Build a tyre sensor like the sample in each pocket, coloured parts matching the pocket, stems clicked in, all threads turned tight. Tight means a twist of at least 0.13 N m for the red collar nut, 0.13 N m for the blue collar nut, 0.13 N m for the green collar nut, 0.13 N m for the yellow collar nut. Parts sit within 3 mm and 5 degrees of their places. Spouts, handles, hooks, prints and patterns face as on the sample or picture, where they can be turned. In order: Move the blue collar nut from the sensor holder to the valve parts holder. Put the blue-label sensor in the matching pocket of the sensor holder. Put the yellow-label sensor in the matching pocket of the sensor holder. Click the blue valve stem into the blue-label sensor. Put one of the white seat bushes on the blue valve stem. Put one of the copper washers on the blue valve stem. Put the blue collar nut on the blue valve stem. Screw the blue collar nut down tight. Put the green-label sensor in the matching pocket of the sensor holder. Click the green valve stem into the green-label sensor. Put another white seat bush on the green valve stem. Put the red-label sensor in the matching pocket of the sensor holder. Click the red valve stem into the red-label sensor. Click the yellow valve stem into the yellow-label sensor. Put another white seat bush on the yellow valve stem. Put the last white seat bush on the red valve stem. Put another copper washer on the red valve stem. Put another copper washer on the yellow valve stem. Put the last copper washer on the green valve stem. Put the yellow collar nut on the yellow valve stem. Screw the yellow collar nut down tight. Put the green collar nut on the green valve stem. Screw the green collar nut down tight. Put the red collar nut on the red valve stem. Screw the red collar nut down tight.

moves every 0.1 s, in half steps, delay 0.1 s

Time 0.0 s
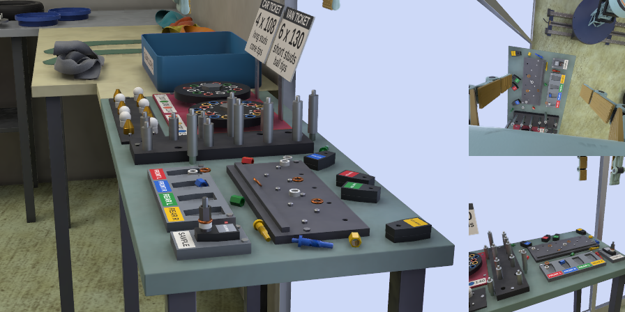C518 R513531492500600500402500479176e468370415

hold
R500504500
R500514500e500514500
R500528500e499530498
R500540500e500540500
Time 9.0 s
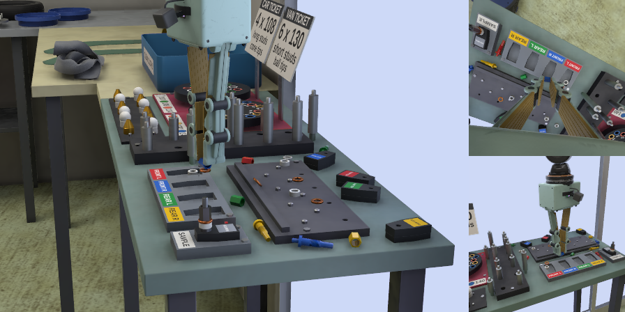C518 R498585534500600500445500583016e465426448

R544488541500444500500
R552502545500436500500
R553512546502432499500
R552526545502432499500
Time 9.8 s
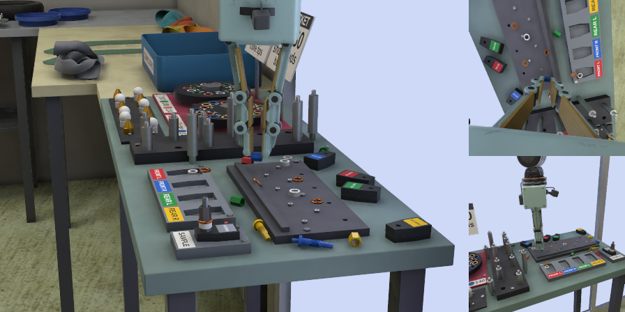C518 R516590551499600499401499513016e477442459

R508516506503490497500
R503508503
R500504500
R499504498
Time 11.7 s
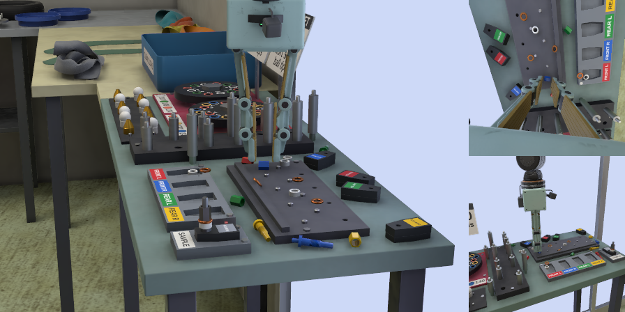C518 R519591552500600500400500508026e478444460

R552484524500544500500
R567498529500558500500
R576506532500566500500
R570512532500560500500
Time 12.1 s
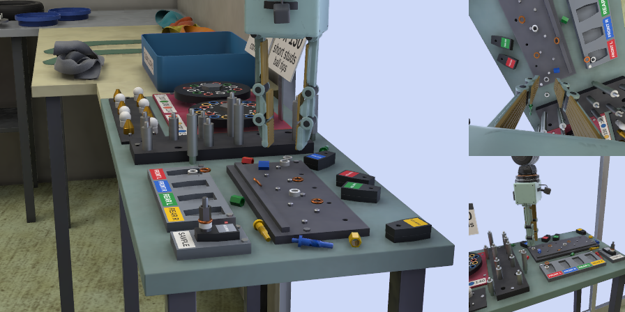C518 R531588558500600500410500543044e486453464

R556516525502548499500
R536514517502530499500
R518508508503514497500
R505506503503506497500
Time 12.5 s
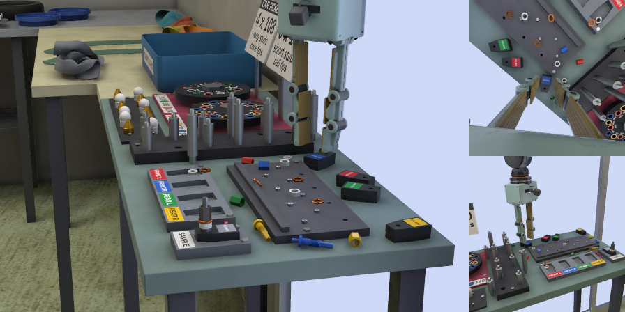C518 R542591563499600499427500569044e491461467

hold
hold
hold
hold
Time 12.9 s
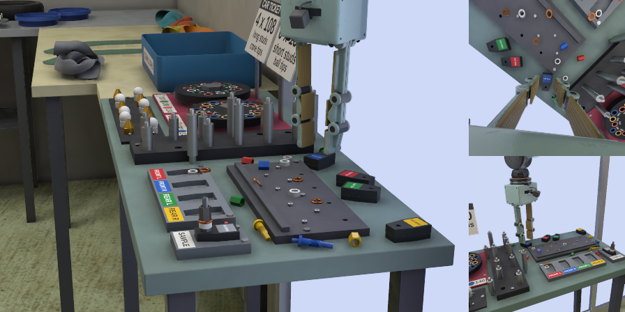C518 R542591563500600500429500570044e491460466

R500500500
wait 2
R500504500
R500508500
R499512498
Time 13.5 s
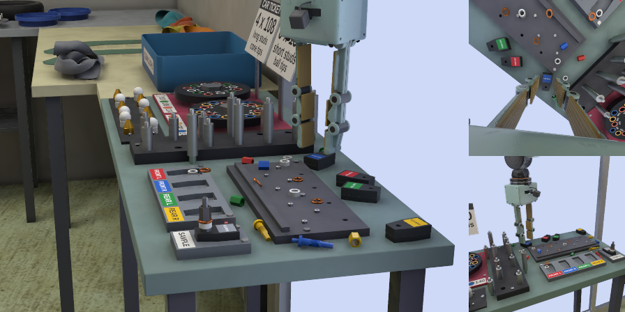C518 R542591563500600501429500570044e491460466

R499514498497500500500
R500516500
R500518500500500500500
R502512499
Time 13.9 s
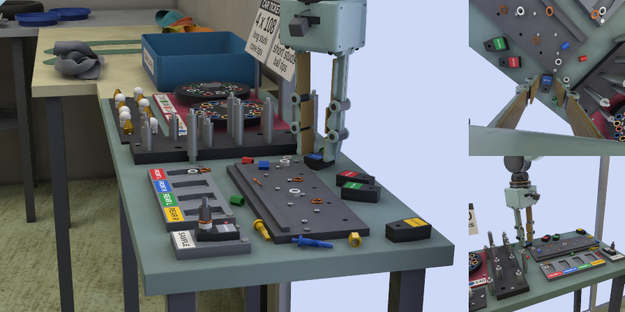C518 R542595563500600499429500570044e492462468

R500508500
hold
R500502500
R500500500500500500482
hold
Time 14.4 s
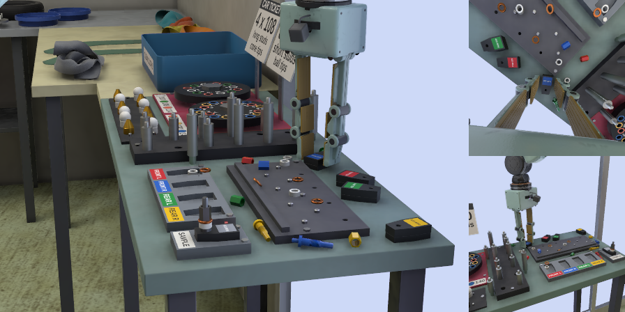C518 R542596562500600500429500570044e492463468

hold
hold
hold
hold
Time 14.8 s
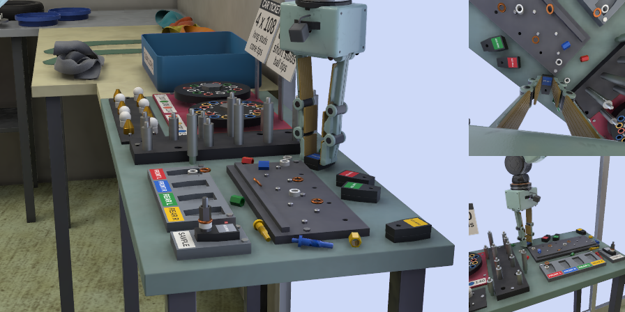C518 R542596563500600500429500570030e492463468

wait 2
R500492500
R500484500
R499470498500496500500
R495462497500492500500
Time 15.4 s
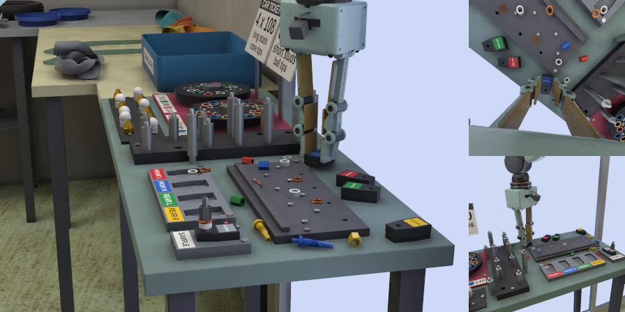C518 R542594563500600500428500570030e491461467

R484458488500478500500
R472466480498460501500
R458476470498440501500
R449488462497424500500
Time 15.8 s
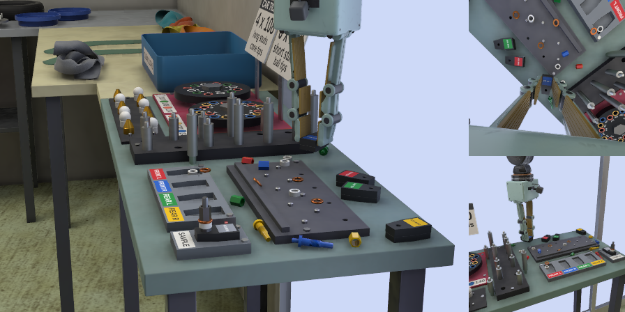C518 R537586559500600500414500551030e487452462

R445494461497418500500
R445498461498418501500
R445500461497418503500
R445498461497418503500
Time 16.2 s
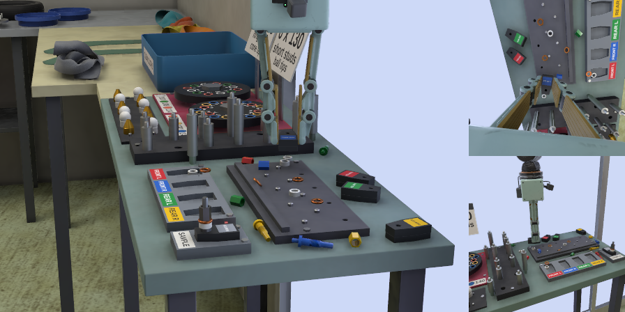C518 R527585552501600501400501498030e481443458

R444498463497418503500
R444498463498416501500
R443500465498416501500
R440500465497416503500
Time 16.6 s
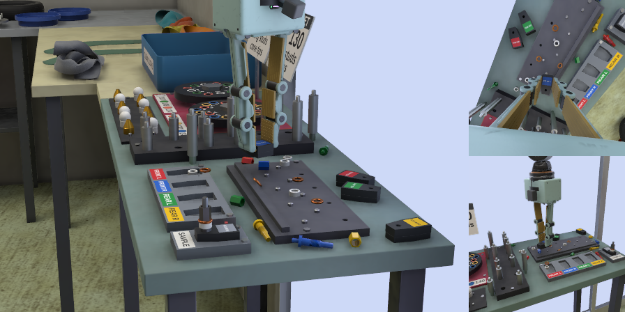C518 R512585542501600501427501432030e472432452

R441502466497416503500
R439508466498414501500
R439514466498414501500
R448520471498428501500
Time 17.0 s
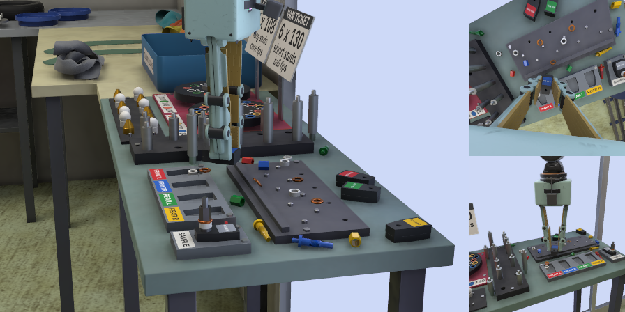C518 R501586535501600500476501403030e467427449

R460524479497446503500
R478518487497468503500
R490512495498486501500
R496504498
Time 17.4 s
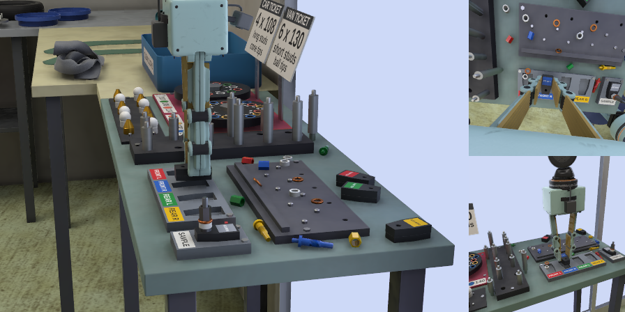C518 R492590530501600500519500402030e463425449

R499502498500498500500
R500500500
hold
hold
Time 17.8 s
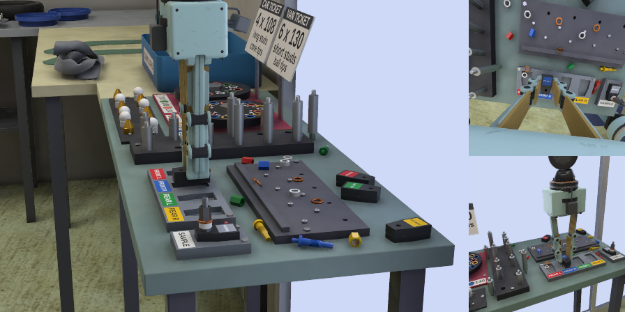C518 R491591530500600500521499402030e463426449

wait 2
R498502501
R498506501
R498510501
R500510500
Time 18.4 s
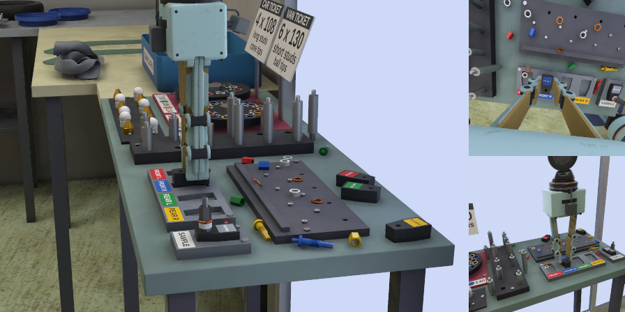C518 R491592530500600499521499402030e463426450

R500510500503500500500
R500512500
R500512500
hold
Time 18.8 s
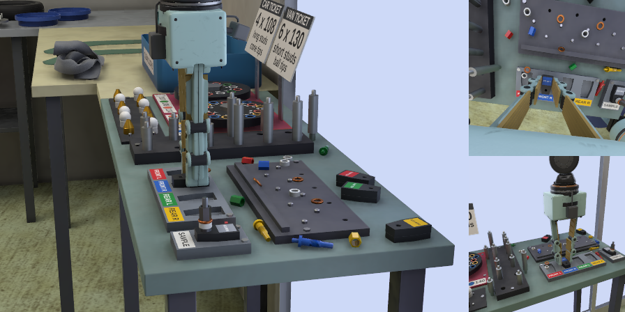C518 R491594530501600501521501402030e463427450

R500502500498500501512
hold
hold
hold
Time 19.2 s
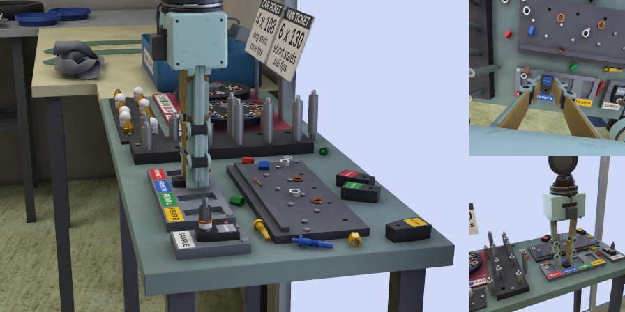C518 R491595530500600500521500402039e463427451

hold
hold
R500494500
R502486499
R505476496
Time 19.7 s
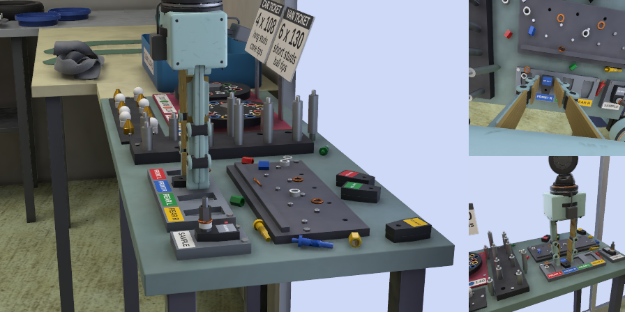C518 R491593530500600500521500402042e463427450

R510470494
R527472485500498497500
R544478475
R565488462502496496500
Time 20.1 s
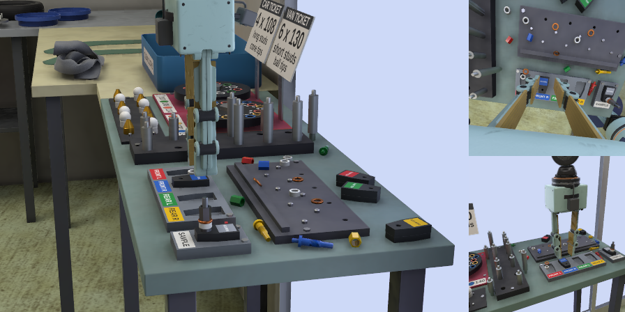C518 R497588527501600501522501402042e465423445

R583496452500494494500
R592498447502494493500
R593500446502494493500
R595500444502494493500
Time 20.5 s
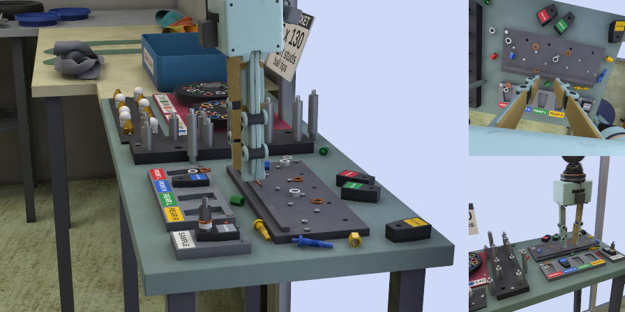C518 R516587516505600503527502404042e474420438

R595502444501494492500
R595500444499492490500
R593500446499492490500
R596500446501494492500
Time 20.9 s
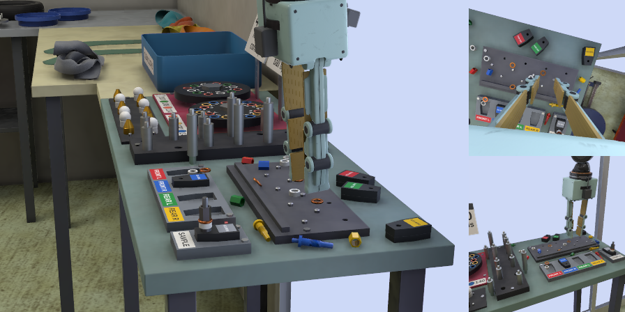C518 R534587505508600505532502405042e481419432

R595500444501494492500
R592502447501494492500
R584506451499496490500
R569510461498496491500
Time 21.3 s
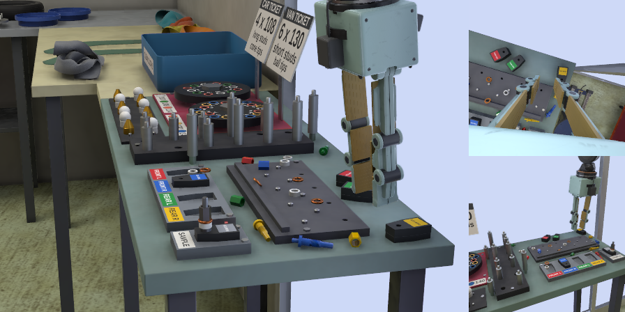C518 R557588491513599507537502407042e493419423

R552512471499496493500
R531512484
R513508491
hold
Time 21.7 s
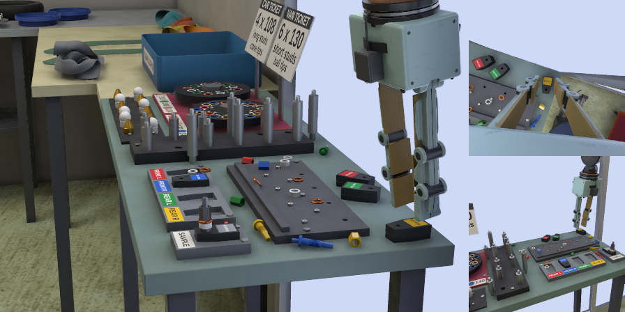C518 R565590487515599507539501408042e498420421

hold
hold
hold
hold
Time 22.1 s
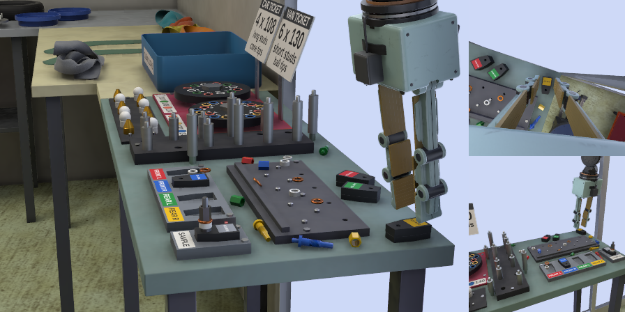C518 R565590487516599507538500408042e498420422

R500504500
R500508500
R499512498
R499514498
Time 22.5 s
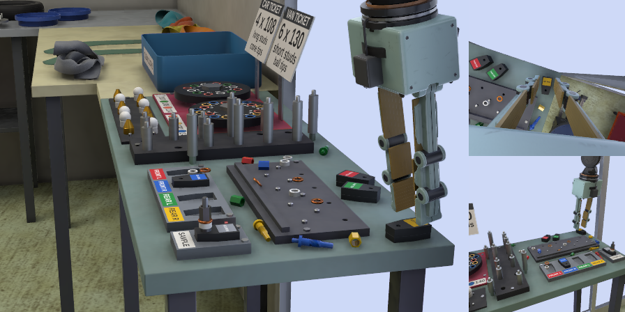C518 R565592487516599507538500408042e498421422

R500516500
R500518500
R500514500
R500508500
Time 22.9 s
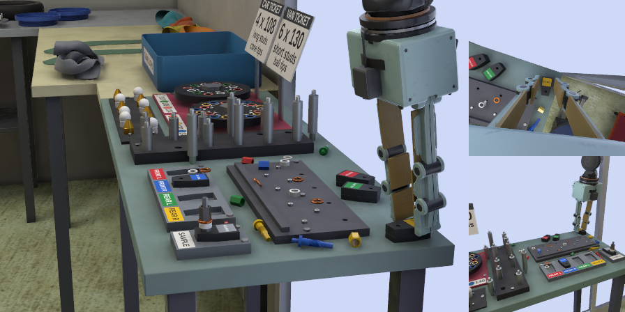C518 R565595487516599507538500408042e499423424

hold
R499502498499500498484
hold
R500500500
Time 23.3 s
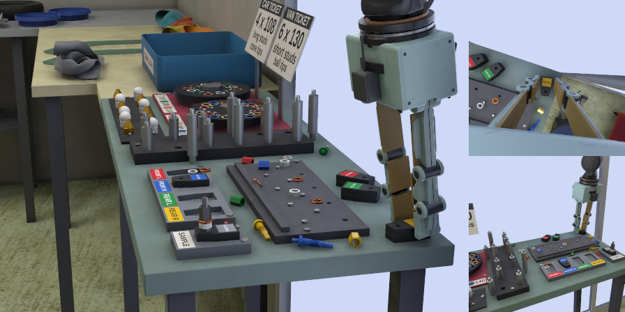C518 R565596487516598506538499408033e499423424

hold
hold
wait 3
R500494500
R498484501
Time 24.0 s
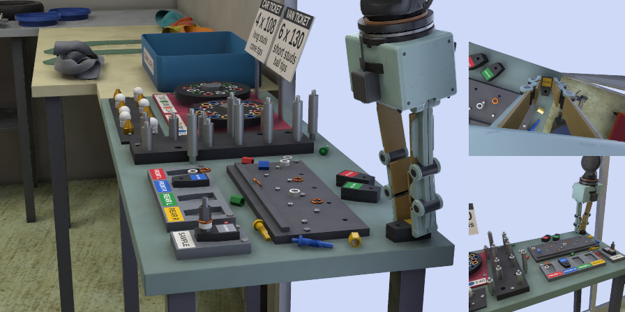C518 R565596487516598506538499408030e499423424

R494474502
R487470503500502500500
R467472508500504500500
R444478512500504500500
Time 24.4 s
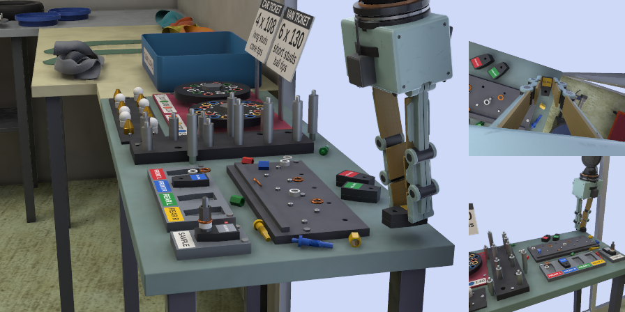C518 R561590488517598506537500407030e495419422

R417488517500506500500
R398494522498508501500
R386500524498508501500
R382500526500508503500
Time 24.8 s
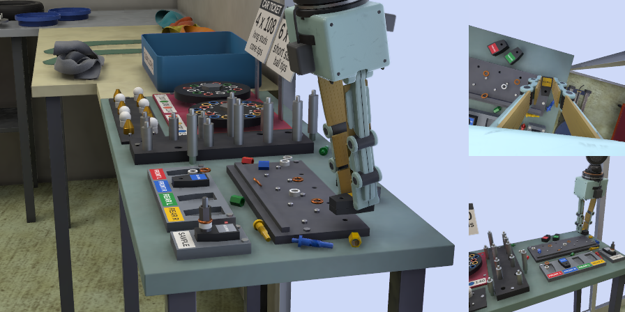C518 R543588491518598505533499405030e485415424

R378500527501508504500
R379502525500508506500
R383504524498508504500
R393506524500508503500
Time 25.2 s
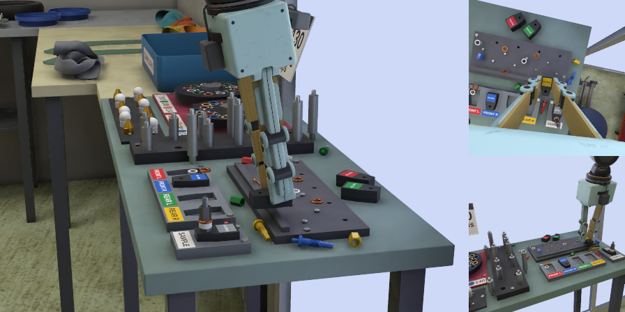C518 R516588497519598505526499404030e470412428

R411512519501506504500
R435514514501504504500
R461512507500504506500
R481510503
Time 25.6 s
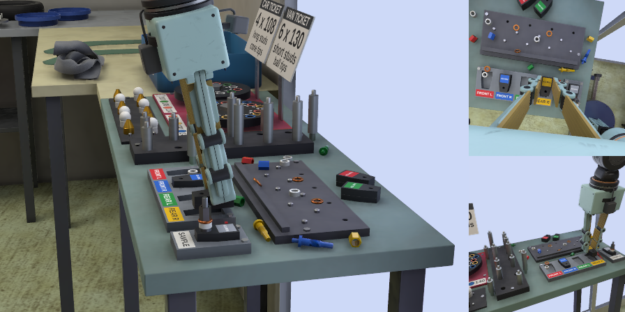C518 R499590501519598504522499402030e459411432

hold
hold
hold
hold
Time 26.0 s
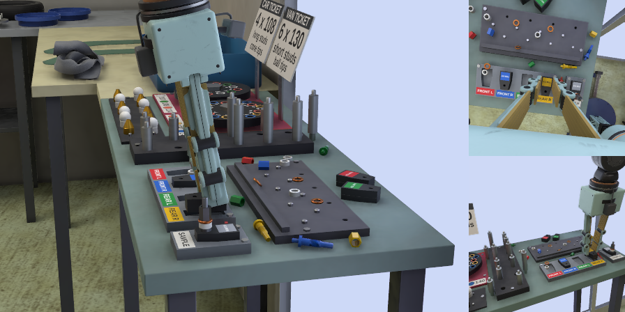C518 R498591501517598504521500402030e459412433

hold
R498502501
R498506501
R498510501502500499500
R500510500
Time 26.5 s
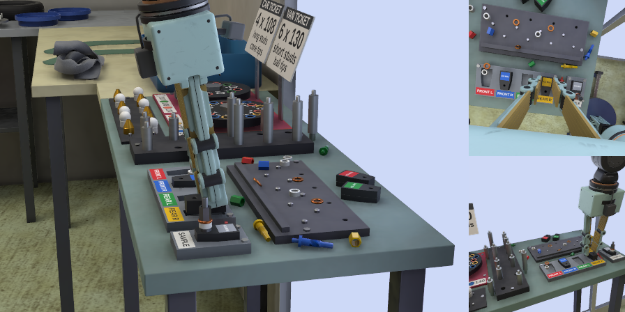C518 R497592501518598504521500402030e459413434

R500510500
R500512500
hold
hold
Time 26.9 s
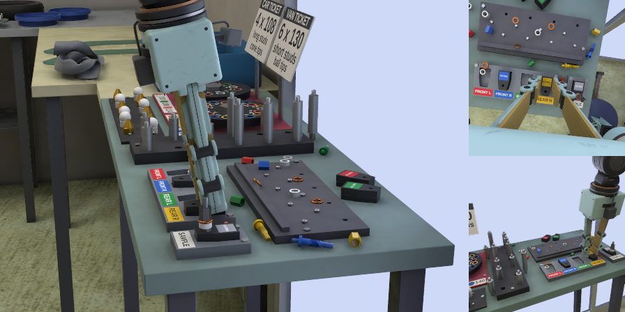C518 R497594501518598504521500402030e459414435

R501500502500500500512
hold
hold
hold
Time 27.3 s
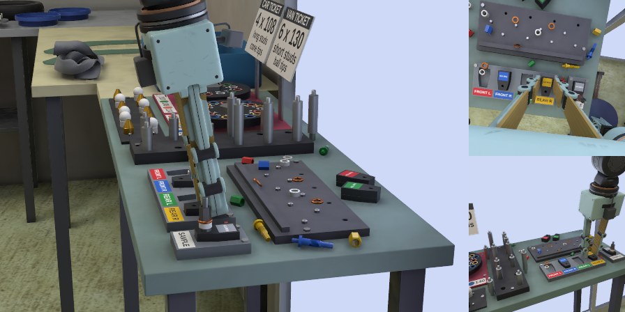C518 R497594501518598504522500402042e459414435

hold
hold
R500494500
R502486499
R505476496
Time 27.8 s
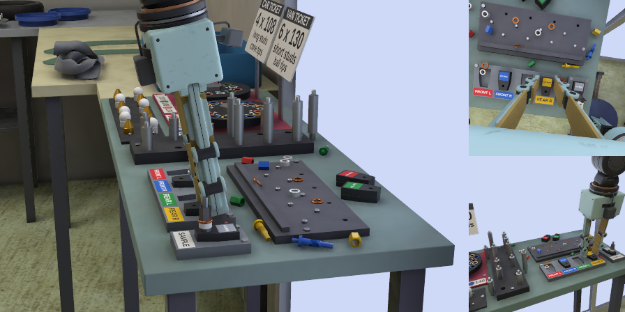C518 R497593501518598504521500402042e459413434

R510470494498502501500
R524470485500506503500
R542478475500512506473
R562488462499516508500
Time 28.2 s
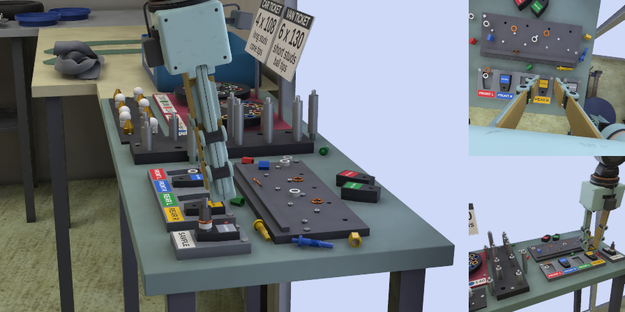C518 R501587499517599504518501402042e460410430

R578496456501520510500
R586500449499522511500
R589504447499522511500
R586510449498522510500
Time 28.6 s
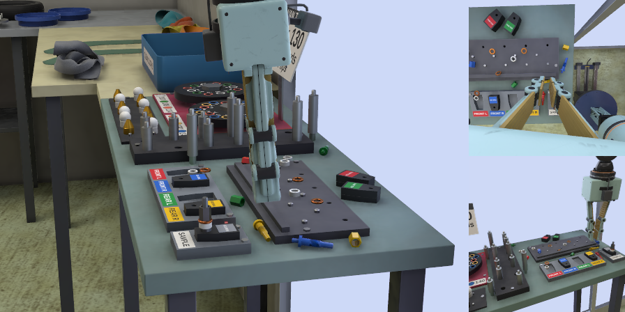C518 R521587487507600502501502400015e476410423

R580516452499522508500
R567522461498518507500
R549522468497512503500
R528518484497508500500
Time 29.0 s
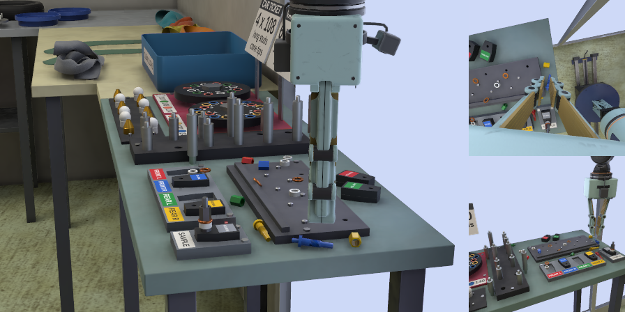C518 R536591478500600501487501401015e489414420

R513512494
R504506499
hold
hold
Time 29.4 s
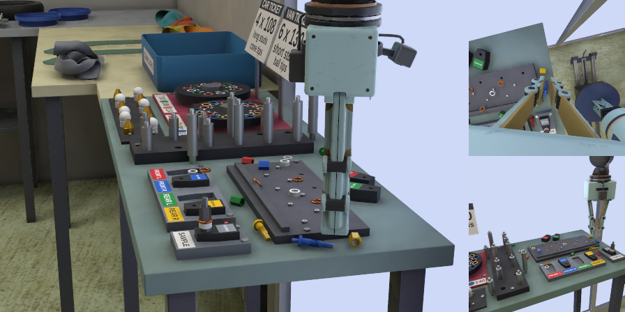C518 R537593477500600500485500401015e490416420

hold
hold
R500502500
R499508498500502500500
R500516497
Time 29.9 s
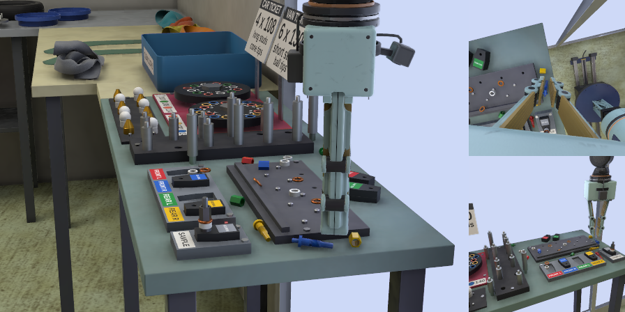C518 R537593477501600500485500401015e490416421

R500520497
R499522498
R500520500
R500516500
